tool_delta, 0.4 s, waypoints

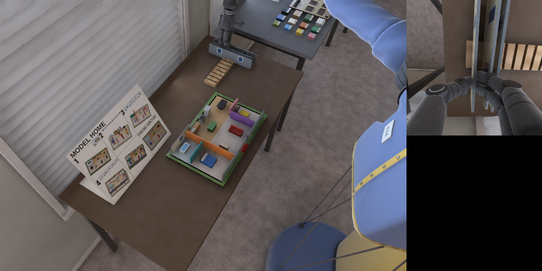R 136 1212 1473, -3 100 -6, -52 -7 -85, 2, tips 0 -13 177, 15 11 178, -15 11 178. Base. Camera 1285, 1 82 57, 100 -1 0

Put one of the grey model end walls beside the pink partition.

R500500493500500500498t500526485i500480490m500480490 B500500500
